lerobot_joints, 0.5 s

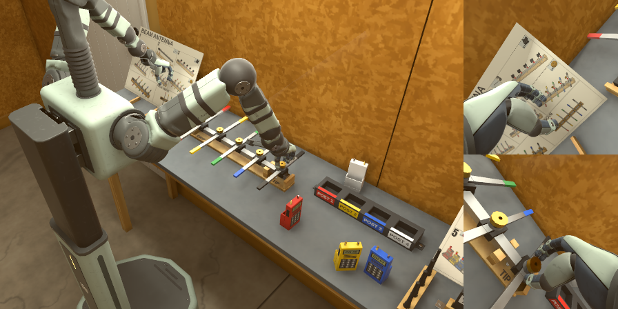R joints 137 29 -16 111 -14 11 -39, 496 -360 92, 0 0 -100, 100 9 0, 36, tips 13 14 105, 20 63 106, 6 64 105, -8 34 55. L joints 147 17 -4 117 2 8 -17, 514 278 167, -1 0 -100, -100 -1 1, 37, tips 13 -14 104, 20 -64 106, 5 -64 105, -9 -34 56. Torso joints 782. Base. Camera -380 -960 1031, 55 53 -65, 68 -73 -2
{"right_j1.pos": 137.0, "right_j2.pos": 29.2, "right_j3.pos": -16.3, "right_j4.pos": 111.3, "right_j5.pos": -14.0, "right_j6.pos": 10.5, "right_j7.pos": -38.7, "right_grip.pos": 45, "right_thumb_x.pos": 12.5, "right_thumb_y.pos": 14.5, "right_thumb_z.pos": 104.5, "right_index_x.pos": 19.6, "right_index_y.pos": 63.3, "right_index_z.pos": 105.5, "right_middle_x.pos": 5.5, "right_middle_y.pos": 63.8, "right_middle_z.pos": 104.9, "right_ring_x.pos": -8.3, "right_ring_y.pos": 34.0, "right_ring_z.pos": 55.4, "left_j1.pos": 147.4, "left_j2.pos": 16.8, "left_j3.pos": -4.3, "left_j4.pos": 117.5, "left_j5.pos": 2.2, "left_j6.pos": 7.7, "left_j7.pos": -16.8, "left_grip.pos": 45, "left_thumb_x.pos": 13.0, "left_thumb_y.pos": -14.5, "left_thumb_z.pos": 104.4, "left_index_x.pos": 19.8, "left_index_y.pos": -63.6, "left_index_z.pos": 105.5, "left_middle_x.pos": 5.3, "left_middle_y.pos": -63.8, "left_middle_z.pos": 105.2, "left_ring_x.pos": -8.7, "left_ring_y.pos": -33.6, "left_ring_z.pos": 55.5, "t1.pos": 782.1, "forward.pos": 0.0, "left.pos": 0.0, "turn_left.pos": 0.0}

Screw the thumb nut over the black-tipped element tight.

{"right_j1.pos": 122.5, "right_j2.pos": 35.5, "right_j3.pos": -14.6, "right_j4.pos": 79.5, "right_j5.pos": -41.5, "right_j6.pos": -40.9, "right_j7.pos": -81.8, "right_grip.pos": 45, "right_thumb_x.pos": 12.8, "right_thumb_y.pos": 14.1, "right_thumb_z.pos": 104.5, "right_index_x.pos": 19.6, "right_index_y.pos": 63.2, "right_index_z.pos": 105.5, "right_middle_x.pos": 5.5, "right_middle_y.pos": 64.8, "right_middle_z.pos": 104.9, "right_ring_x.pos": -8.3, "right_ring_y.pos": 34.2, "right_ring_z.pos": 55.0, "left_j1.pos": 147.3, "left_j2.pos": 16.8, "left_j3.pos": -4.3, "left_j4.pos": 117.5, "left_j5.pos": 2.2, "left_j6.pos": 7.8, "left_j7.pos": -16.8, "left_grip.pos": 45, "left_thumb_x.pos": 13.0, "left_thumb_y.pos": -14.9, "left_thumb_z.pos": 104.8, "left_index_x.pos": 19.8, "left_index_y.pos": -64.3, "left_index_z.pos": 105.5, "left_middle_x.pos": 5.3, "left_middle_y.pos": -64.1, "left_middle_z.pos": 105.6, "left_ring_x.pos": -8.7, "left_ring_y.pos": -33.6, "left_ring_z.pos": 55.6, "t1.pos": 782.7, "forward.pos": -0.1, "left.pos": 0.1, "turn_left.pos": 0.0}
